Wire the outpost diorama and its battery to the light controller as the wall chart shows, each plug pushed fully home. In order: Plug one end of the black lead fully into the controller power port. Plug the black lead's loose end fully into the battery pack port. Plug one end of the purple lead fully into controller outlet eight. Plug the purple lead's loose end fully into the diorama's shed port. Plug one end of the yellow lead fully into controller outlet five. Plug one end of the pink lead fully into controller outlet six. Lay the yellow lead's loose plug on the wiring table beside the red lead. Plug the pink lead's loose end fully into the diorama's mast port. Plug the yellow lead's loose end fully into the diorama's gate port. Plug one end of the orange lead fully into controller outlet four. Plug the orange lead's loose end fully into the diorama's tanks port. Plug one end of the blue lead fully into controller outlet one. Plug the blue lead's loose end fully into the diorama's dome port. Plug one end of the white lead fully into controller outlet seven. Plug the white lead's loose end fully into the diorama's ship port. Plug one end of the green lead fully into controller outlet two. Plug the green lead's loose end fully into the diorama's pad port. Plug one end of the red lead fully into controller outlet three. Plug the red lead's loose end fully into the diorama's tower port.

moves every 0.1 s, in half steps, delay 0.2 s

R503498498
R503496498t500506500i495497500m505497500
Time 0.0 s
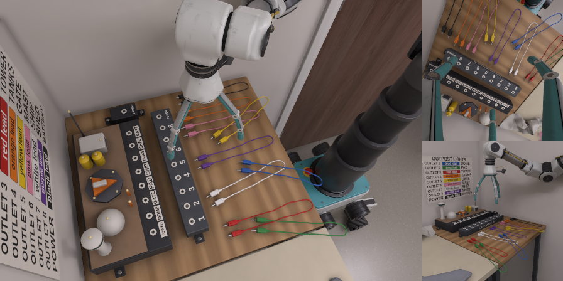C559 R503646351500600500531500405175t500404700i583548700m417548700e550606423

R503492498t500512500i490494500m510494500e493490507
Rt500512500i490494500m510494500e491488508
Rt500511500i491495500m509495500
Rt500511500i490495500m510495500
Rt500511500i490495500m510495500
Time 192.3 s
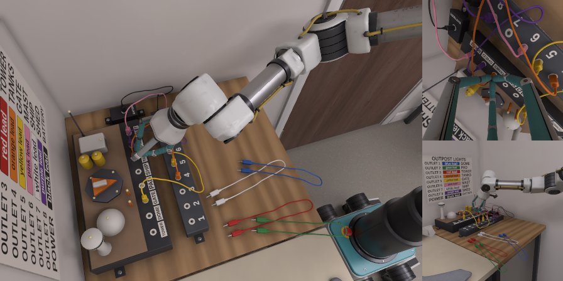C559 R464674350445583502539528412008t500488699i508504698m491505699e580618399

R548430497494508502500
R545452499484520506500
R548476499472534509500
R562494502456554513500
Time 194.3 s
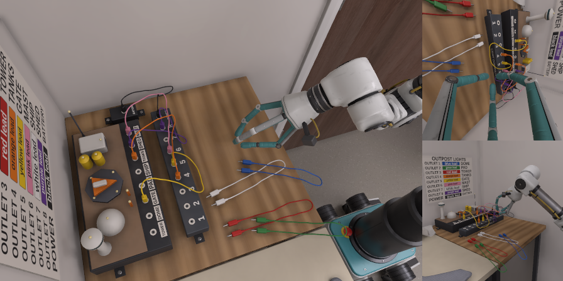C559 R529659351431572495434439543020t500483700i514508699m486508700e647664378

R536588500476536492500
R521602498488520496500e577494490
R509600499
R504578499
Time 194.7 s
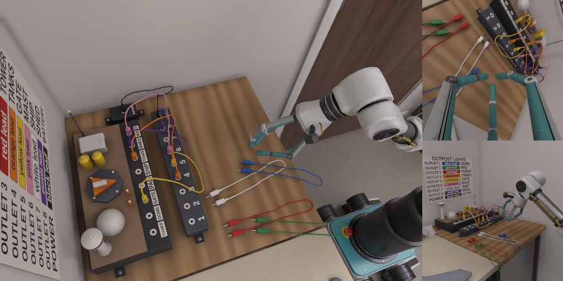C559 R542670352436577498457466584020t500483700i514508699m486508700e663664361

R502552499
R503526498
hold
hold
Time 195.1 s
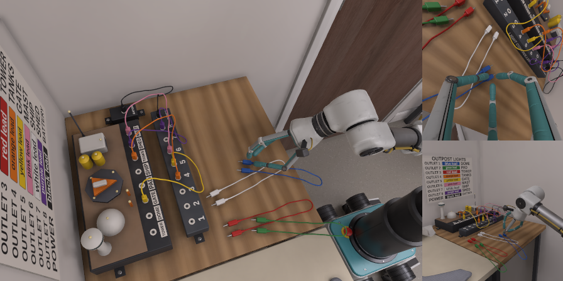C559 R542685352437578499460468586020t500483700i514508699m486508700e671663362

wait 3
R502498499
hold
hold
R497506499
R494516502
R489522502
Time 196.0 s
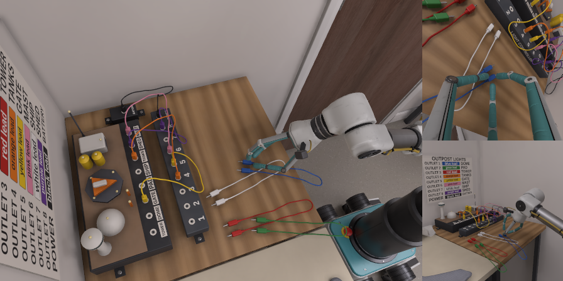C559 R542687352437577499460468586020t500483700i514508699m486508700e672663362

R488522503
R489516502
R493510500
hold
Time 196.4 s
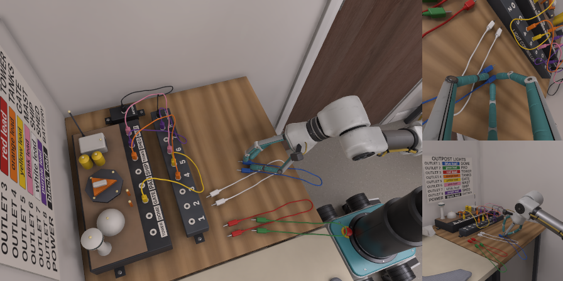C559 R541691352437578499460468586020t500483700i514508699m486508700e672663363

hold
hold
Rt500504500i496498500m504497500
hold
Rt500504500i496498500m504497500
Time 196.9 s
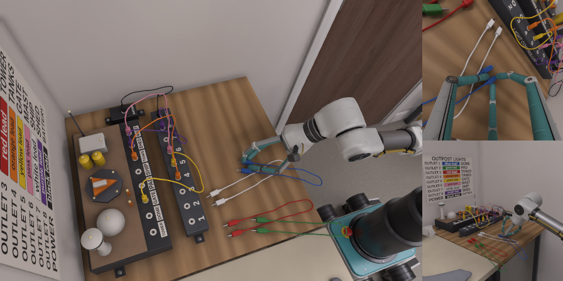C559 R539692352437577499460468586019t500484699i514508699m486509700e671664363

Rt500499500i496498500m500499500
Ri496498500
Ri496498500
Ri499500499m502498499
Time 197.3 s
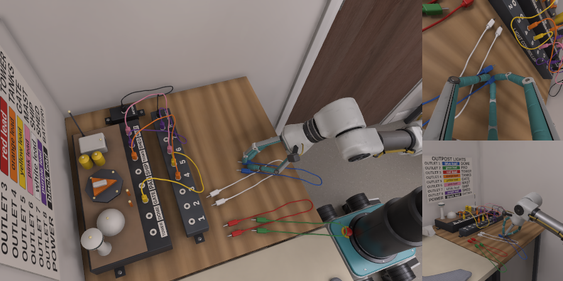C559 R539692352437577499460468586011t500487699i509505699m489507700e671664363

Rt500504499i494497498m507495498
Rt500507498i491495496m510494496
Rt500508498i491494496m510494496
R502496499i490494496m510494496
R502488499m510493496
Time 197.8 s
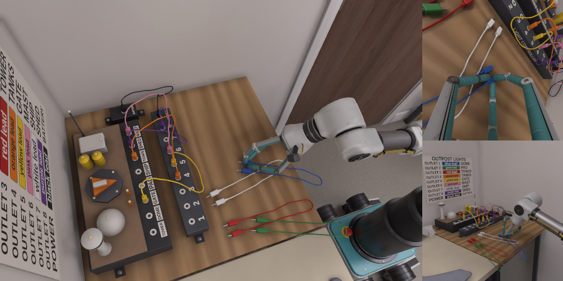C559 R539692352437577499460468586009t500488699i508504699m490506700e671664363

R502476499
R502462499t500505498i495498498m508493496
R502456499i501501501m506493497
R502458499e482502505
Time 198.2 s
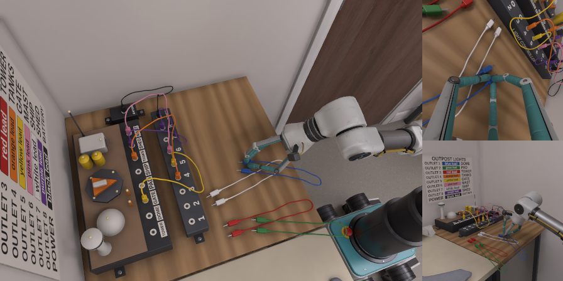C559 R539691353437577499460468586005t500489699i503501697m491507699e670664363

R503470498
Rt500504499i499500500m505492497
hold
hold
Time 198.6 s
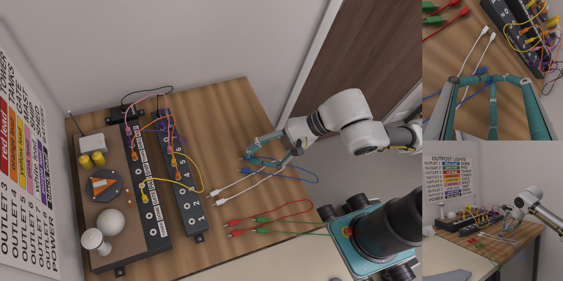C559 R539684352437577499460468586006t500488699i504502698m491507699e668664363

hold
R502478499
R499454498500498500500t500509497i496499499m509490496
R497420495503492498500i495498498m509489495
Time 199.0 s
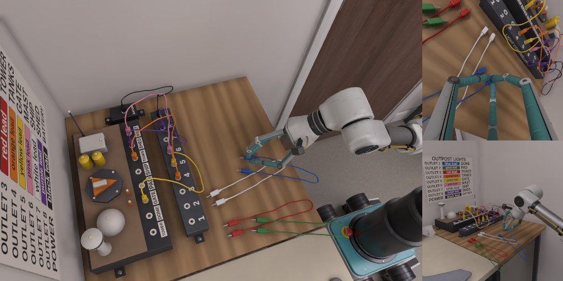C559 R539683352437577499460468586006t500488699i504502698m491506699e668664363

R494396492508484494500m510488495
R486388483519468492500t500509497
R478402474527452489500t500510496m511488494e359492534
R468434466534432487500t500511496i494497498m513487493e358484558
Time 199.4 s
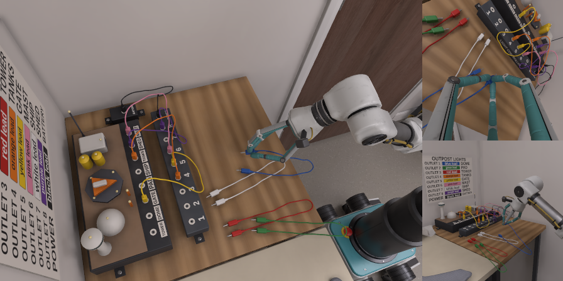C559 R539672352438578498456467583005t500488699i503502698m490506699e659664362

R462466461541416485500t500513495i493496497m514485492
R458486456544404487500i492496497m515484492
R456494452544398490500
R455494451541394497500
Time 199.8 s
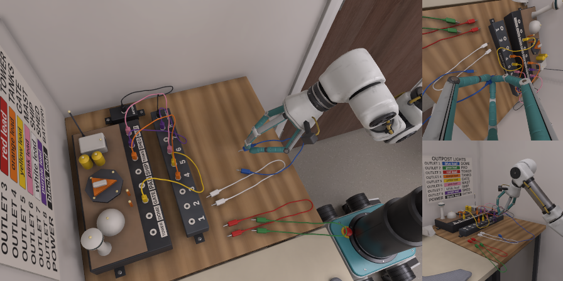C559 R534659346446584492427457553004t500489698i503501697m491506699e635662370

R455496451539394501500i494497497m514485492
R457496449539392508500
R458496448539394512500
R460496447540394517500
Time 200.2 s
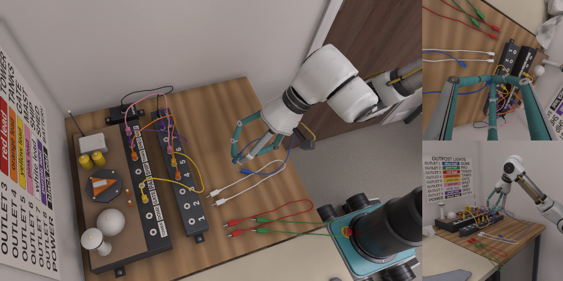C559 R526659337457589484412455486004t500489698i502501697m490506699e616654383

R460496447542394523500i495497499m514484492
R460498447542396527500
R460498447545396532500
R462498446549398534500
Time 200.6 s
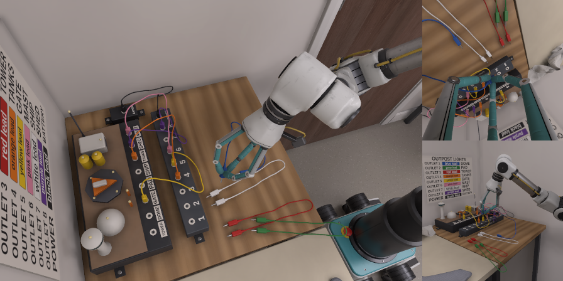C559 R519659329461590481440459431004t500489698i502501697m490506699e603644393

R462498446553400537500
R463500448556404537500t499513495i496498498
R464500449556410537500
R470498455552422535500
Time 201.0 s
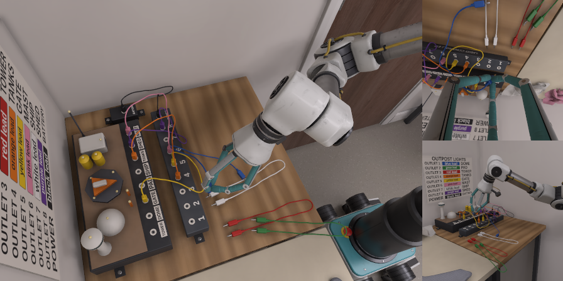C559 R510659318455587482511485402004t500489698i502501698m490506699e592634397

R477500462546434529500
R485514474533454521500t499513495i497498499m514483491
R491534482522470514500
R496562491512484507500t499508497i500500501m510488494
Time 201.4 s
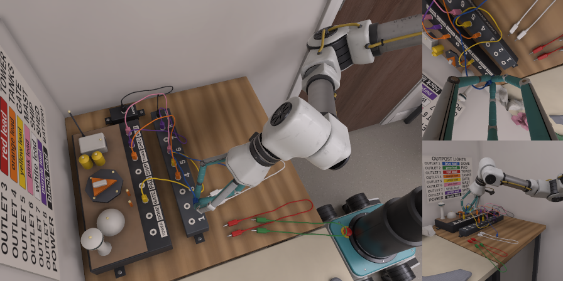C559 R503659310446582485557523421004t500489698i502501697m490506699e585626397

R499580496t499508497
R502578499t499510497m511488494
R503560498t499510497i499500500
R503532498
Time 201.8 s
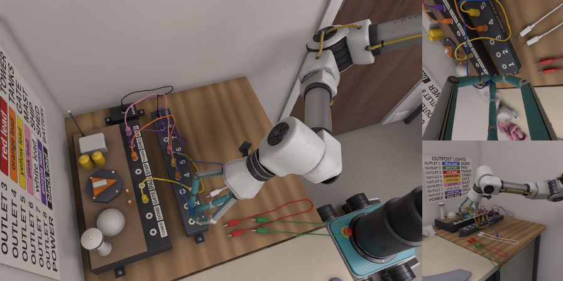C559 R501667308443581486565534432004t500488698i503502698m490506699e586627397

hold
hold
hold
R502500499498500497500
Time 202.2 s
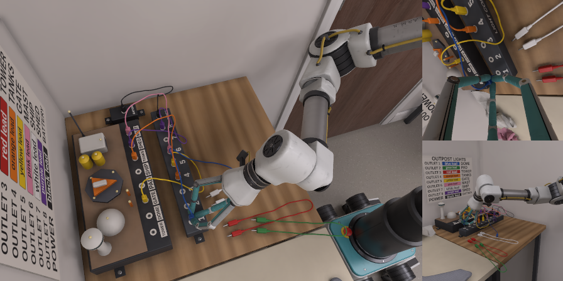C559 R501677308443581486565534432005t500488698i503502698m491506699e588629397

R502502499498500494500
R502504499
R502506499
R502508499
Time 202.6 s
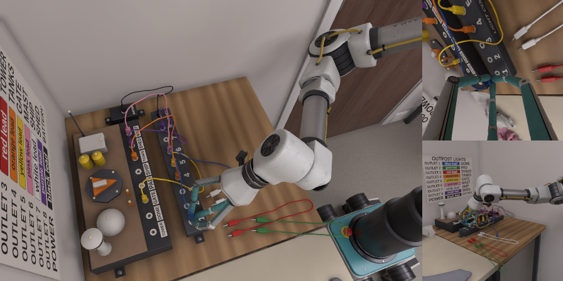C559 R501678308445582485566532432005t500488698i503502698m491506699e588629397

R503510501
R504510499
R506512498
R506514498
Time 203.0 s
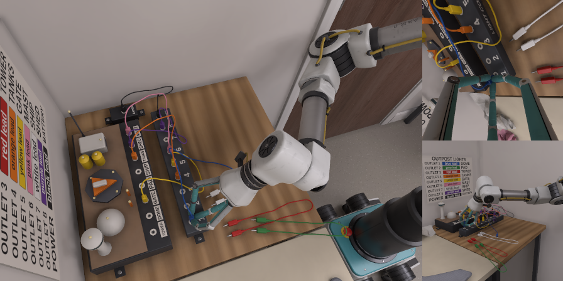C559 R501680308445582485566532432005t500488698i503502698m491506699e588630396

R504514499t499512496i499498499m513487493
R504512499t499513495i497497498m514486492
Rt499514495i495496498m516485492
Rt499513496m515486493
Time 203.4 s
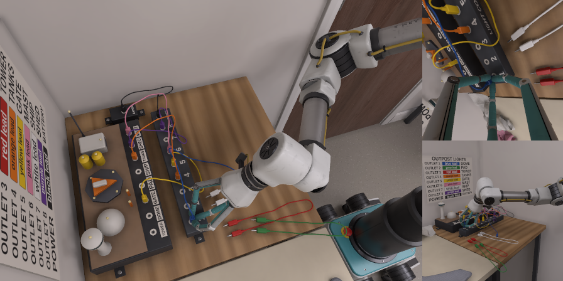C559 R502681308445582485566532432005t500488698i503502698m490505699e589630396

Rt499513496
Rt499513495i496497498
Rt499510497i497498499m511489495
R502502499t500503499i499499500m504496499
R502498499t500499500i501500500m499500500
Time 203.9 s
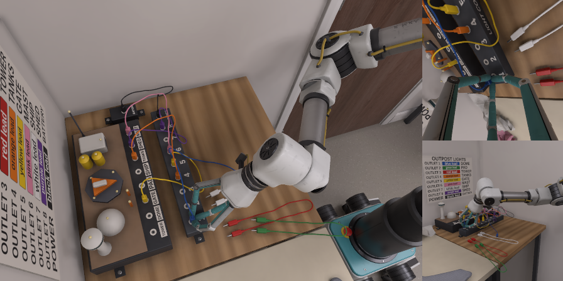C559 R502681308445582485566532432004t500488698i502501698m490505699e589630396

Rt500499500i501501500m499501500
R502496499t500499500i502501500m499501500
R500486500499498498500t500499500i502501500m499501500
R497476499496496498500t500499500
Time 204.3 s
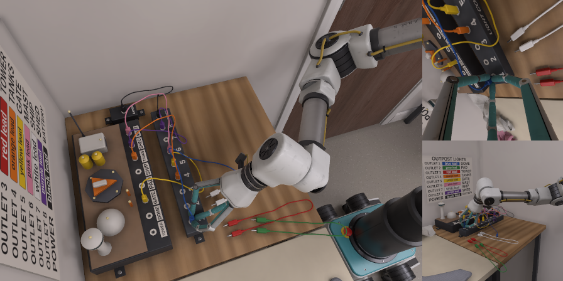C559 R502681308445582485566532432007t500486699i503501698m488506699e589630396

R496472501495496496500
R497474499495496496500i502501500
R497480499t500501500
Rt500502500
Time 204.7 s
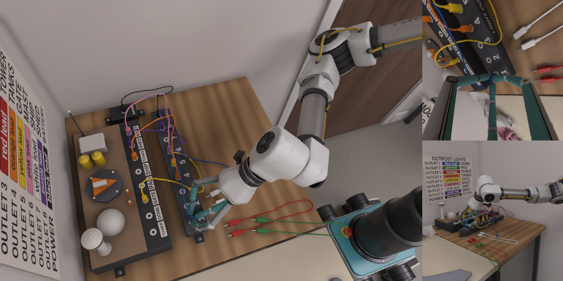C559 R501679308446583482568530433010t500485699i505503698m487507699e588629397

hold
Rt500500501i500500501m502499500
Rt500503501i498499501m504498500
hold
Rt500505500i496498500m504498500
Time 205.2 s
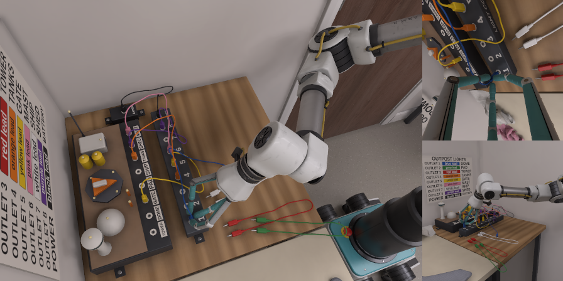C559 R501677308447583481569528433010t500487699i507504698m488507699e587628398

Rt500505500i500501500m504498500
Rt500505500m504498500
Rt500501500i499500500m500499500
Rt500505498i493495498m506496498
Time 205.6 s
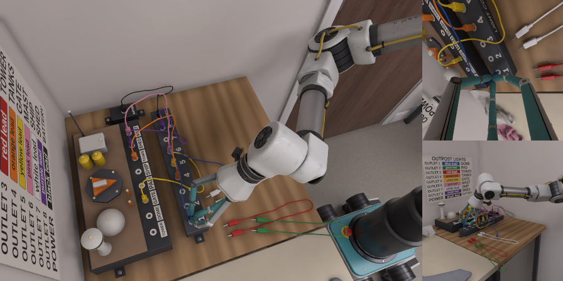C559 R501677308447583481569528433002t500492700i505503699m492505699e587628398

R503500498t500508497i489493496m510493496
R504506499m510494496
R504510499i490494496
R506514501i491494496
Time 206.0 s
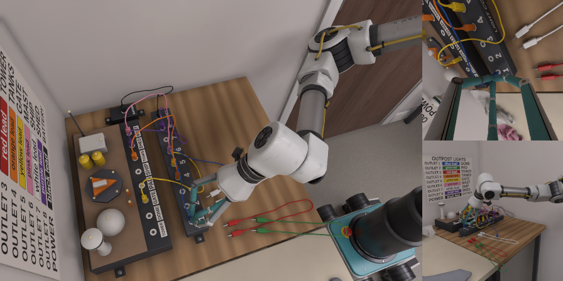C559 R501677308447583481569528433000t500494699i504502699m494504699e587628398

R506518501
R507522503
R507526503
R507528503
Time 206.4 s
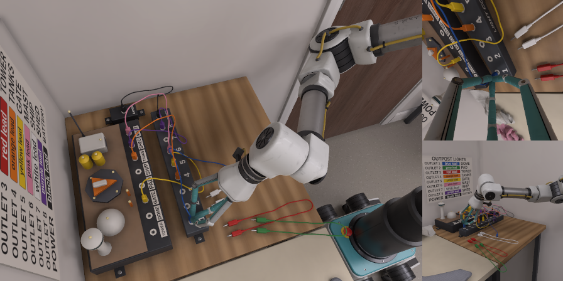C559 R501677308447582480569528433000t500494699i502502699m494502699e588628398

R508530502
hold
hold
hold
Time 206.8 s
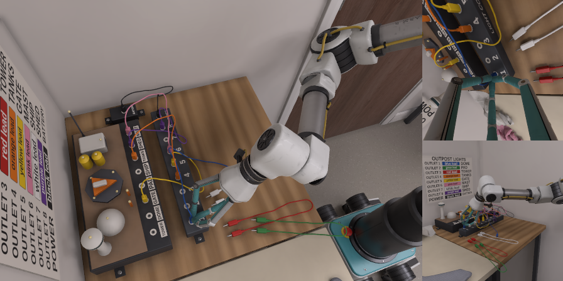C559 R502679308446582480568529433000t500493699i502502699m493502699e589629399

R503510501t500507497i494496497m508497497
R503498501t500500499i501501499m502501499
R508486502t500494500i509505500m496505500e502500503
R518470505t500491501i511506501m493506501
R533446509m493505501
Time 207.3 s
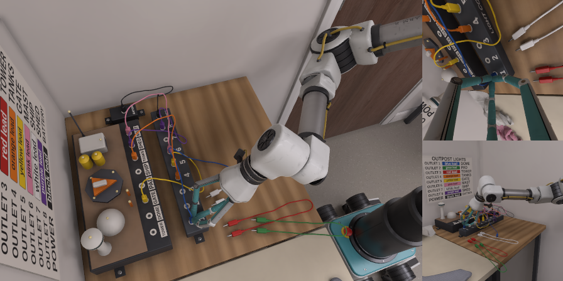C559 R502679308447582480569529433000t500493699i503502699m492502699e589629399

R543426514499502498500
R547414524493508490500t500499500i502501500
R546412537483516475500
R542432559468536449500
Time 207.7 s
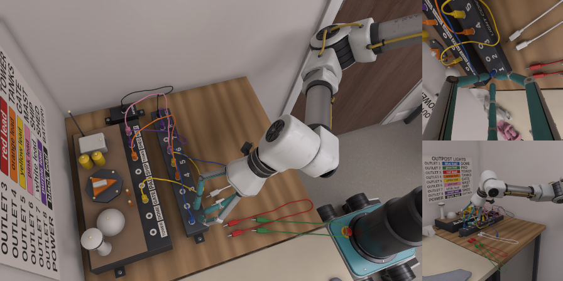C559 R507671310447583480569528433019t500484700i513508700m486508700e589628402

R540458579455554422500
R540480593454568401500
R540494600459574391500
R542514599469574384500
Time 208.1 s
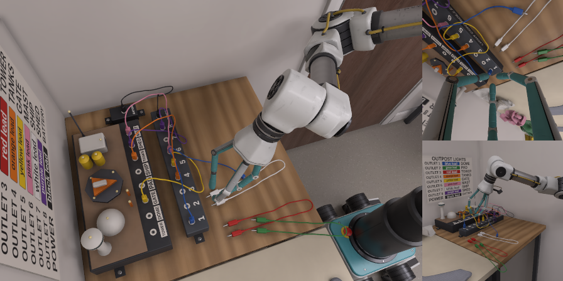C559 R515660319466590474557498418020t500484700i514508699m486508700e589623409

R543540597479572382500e496482515
R539568587489564390500e490484507
R533590574496552404500e485484496
R522602548501532437500e487492487
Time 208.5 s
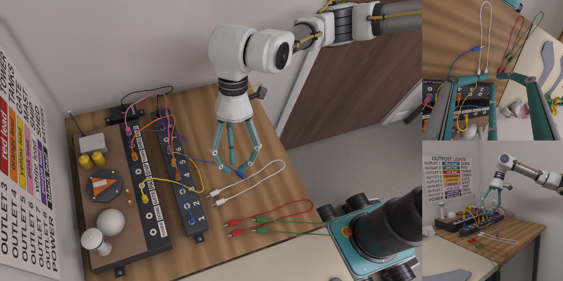C559 R526663336515589458498458409020t500484700i514508699m486508700e590620414

R513600523502516467500e491504479
R507580507
R506552501
R503524501
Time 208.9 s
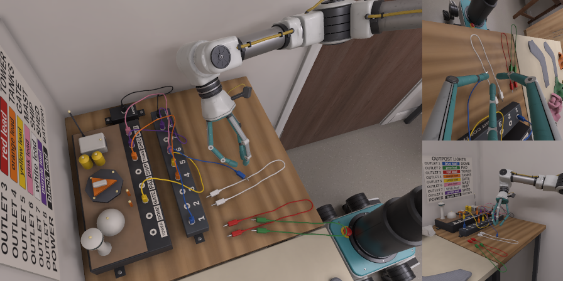C559 R531679346542575449458466415020t500484700i514508699m486508700e588619413

hold
hold
R503498498
hold
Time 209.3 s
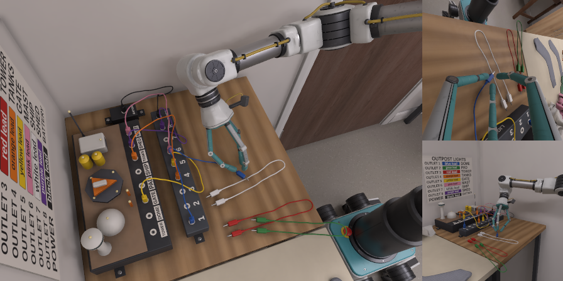C559 R532686346543575449458467416020t500484700i514508699m486508700e588620411

R503500498
R500508493502500503500
R499520488505500504500
R504524485
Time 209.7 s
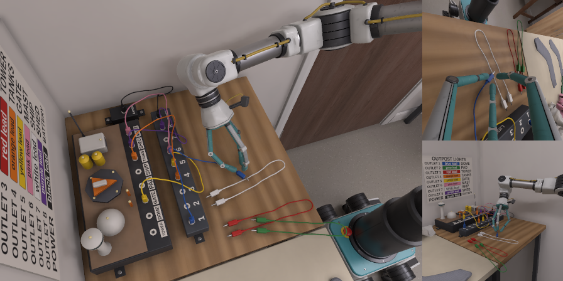C559 R532686346543575450458467415020t500484700i514508699m486508700e589621411

R510524486
R511518491
R510510493
hold
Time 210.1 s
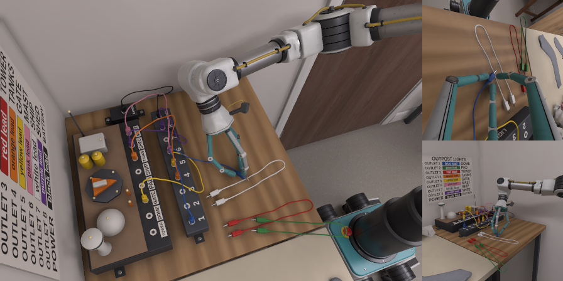C559 R532691344542577451458468415020t500484700i514508699m486508700e589622410

hold
hold
Rt500504500i496498500m504497500
hold
Rt500504500i496498500m504497500
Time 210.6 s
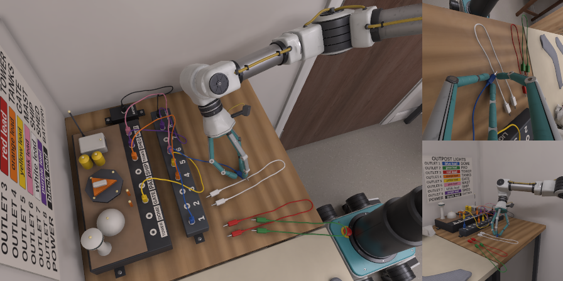C559 R533692343541577451458468415019t500485699i514508699m486509699e589623410

Rt500499500i496497500m500499500
Ri496497500
Ri496498500
Ri499500500m501499500
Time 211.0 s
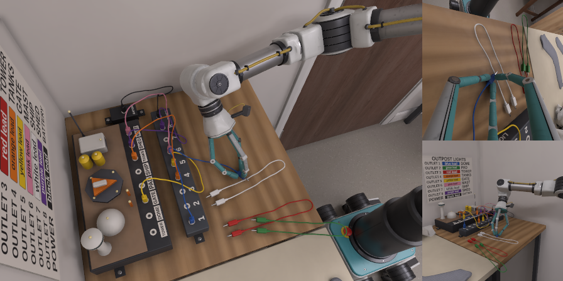C559 R533692343541577451458468415012t500488699i510506699m489507700e589623409

Rt500504499i494497498m506496498
Rt500507498i491495496m510494496
hold
R503494501i490495496
R503488501t500507497i490494496m508493496
R502476499i491495497
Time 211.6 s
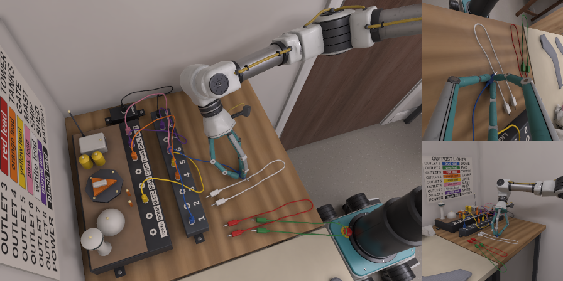C559 R533692343541577451458468415009t500488699i508504699m490507699e589623409

R502462499t500506498i496497498m507493497
R502454499t500505499i501500501m505494498
R502458499m505493498
R503470498
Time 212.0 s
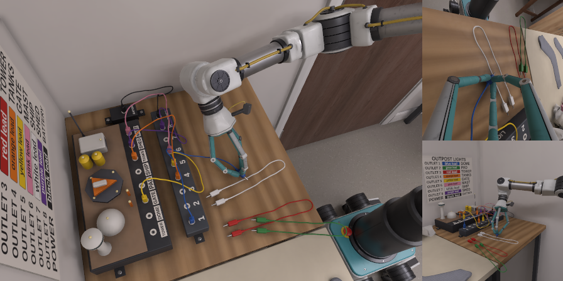C559 R533690343542577451458468415004t500488698i503502697m491507699e589622411

Rm504492498
hold
hold
R502496499
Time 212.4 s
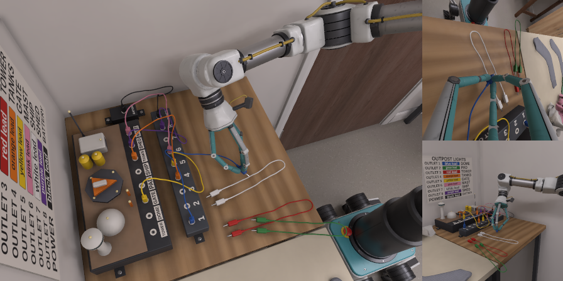C559 R533684343541577451458468415006t500488699i504502698m491507699e589621412

R502490499t500508497i497498498m509490495
R502472499t500509497i495497498m510490495
R493444493498496508500i496497498m510489495
R474410479499490524500t500509497i497498499
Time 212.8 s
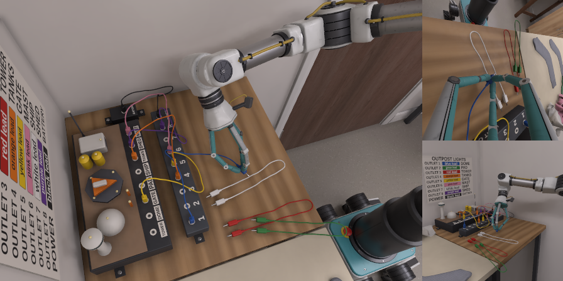C559 R533683343541577451458468415005t500488699i504502698m490506699e589620412

R450388461501482545500m509489495
R424386443503474565500t500510497
R407408432506466578500t500510496m510488494
R397442424512460586500t500512496i495497498m512487494
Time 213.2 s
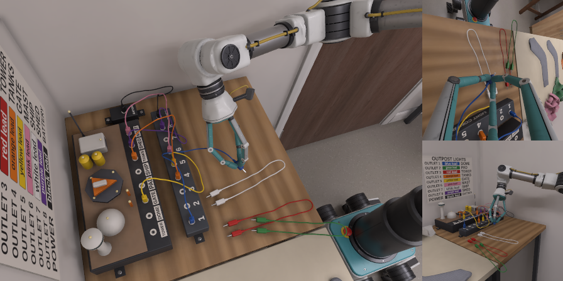C559 R529673342536580452465465413004t500488699i503501698m491506699e587616414

R395472421517458587500t500513495i493496497m513485493
R395490421522458587500t500514495i493495497m514485493
R395498421526456586500m514485492
R393500422532458584500t500513495i494496497
